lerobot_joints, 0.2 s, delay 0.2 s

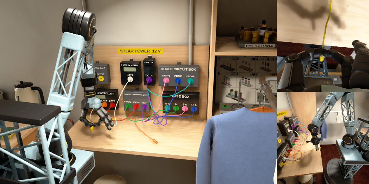R joints 44 19 59 134 -25 48 112, 457 42 111, -13 -8 -99, 20 -98 5, 0, tips 0 -14 159, 30 100 174, 0 7 161, -30 100 173. Torso joints 461. Base. Camera -755 -720 836, 87 34 -35, 35 -94 -5
{"j1.pos": 43.6, "j2.pos": 18.6, "j3.pos": 58.6, "j4.pos": 133.6, "j5.pos": -25.1, "j6.pos": 48.3, "j7.pos": 111.9, "grip.pos": 0, "thumb_x.pos": 0.0, "thumb_y.pos": -13.7, "thumb_z.pos": 158.9, "index_x.pos": 30.3, "index_y.pos": 100.1, "index_z.pos": 173.5, "middle_x.pos": 0.0, "middle_y.pos": 6.9, "middle_z.pos": 160.9, "ring_x.pos": -30.3, "ring_y.pos": 100.0, "ring_z.pos": 173.4, "t1.pos": 460.6, "forward.pos": 0.0, "left.pos": 0.0, "turn_left.pos": 0.0}

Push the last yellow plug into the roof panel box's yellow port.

{"j1.pos": 49.3, "j2.pos": 15.0, "j3.pos": 72.3, "j4.pos": 130.9, "j5.pos": -22.6, "j6.pos": 55.8, "j7.pos": 86.9, "grip.pos": 0, "thumb_x.pos": 0.0, "thumb_y.pos": -1.7, "thumb_z.pos": 150.9, "index_x.pos": 30.3, "index_y.pos": 104.7, "index_z.pos": 171.3, "middle_x.pos": 0.0, "middle_y.pos": -11.6, "middle_z.pos": 148.4, "ring_x.pos": -30.3, "ring_y.pos": 103.9, "ring_z.pos": 171.9, "t1.pos": 460.0, "forward.pos": 0.0, "left.pos": 0.0, "turn_left.pos": 0.0}
